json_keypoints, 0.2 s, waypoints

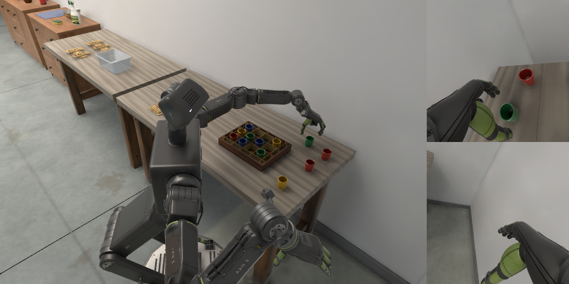R 349 -431 292, 0 0 -100, 100 0 0, 96, tips 15 -12 123, 21 106 124, 4 106 125, -13 107 122, -28 104 102. L 679 394 91, 0 -1 -100, -100 8 0, 77, tips 15 0 124, 24 -93 125, 6 -93 125, -9 -40 66, -21 -39 59. Base. Camera 111 -837 1012, 3 79 -62, 100 -5 0
{"right": {"points": [349.6, -431.0, 411.7, 291.4, -430.9, 291.7, 407.4, -430.9, 291.6], "thumb": [15.0, -12.0, 123.1], "index": [21.1, 105.6, 124.2], "middle": [3.9, 106.3, 125.3], "ring": [-12.5, 106.7, 121.6], "little": [-28.1, 104.4, 102.2]}, "left": {"points": [679.5, 394.8, 211.1, 630.7, 398.2, 91.2, 727.8, 390.1, 91.1], "thumb": [15.1, -0.4, 124.4], "index": [23.7, -92.6, 125.1], "middle": [6.1, -93.0, 125.4], "ring": [-9.5, -40.0, 65.5], "little": [-21.2, -38.8, 59.2]}, "base": [0.0, 0.0, 0.000]}

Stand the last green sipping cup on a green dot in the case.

{"right": {"points": [349.6, -430.7, 411.7, 291.6, -430.7, 291.7, 407.6, -430.6, 291.7]}, "left": {"points": [678.9, 394.7, 203.1, 637.5, 397.9, 83.0, 721.0, 390.5, 83.3], "thumb": [15.1, -9.4, 124.4], "index": [23.7, -82.6, 125.1], "middle": [6.1, -84.0, 125.4], "ring": [-9.6, -40.3, 64.7], "little": [-21.0, -38.7, 58.9]}, "base": [-0.1, 0.1, 0.000]}
